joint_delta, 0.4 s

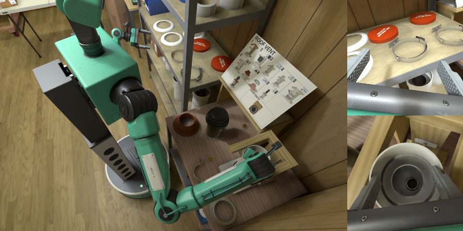R joints -25 47 52 110 73 -85 -27, 406 -639 1039, 57 13 -81, 23 -97 0, 82. L joints -2 7 37 132 73 -83 -59, 475 338 1093, 79 -57 -23, -62 -73 -30, 110. Torso joints 734. Base. Camera -61 -641 1813, 33 44 -83, 79 -61 -1

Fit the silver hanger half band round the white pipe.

R500519520508518469522486 L443492473491515459495500 B500500500
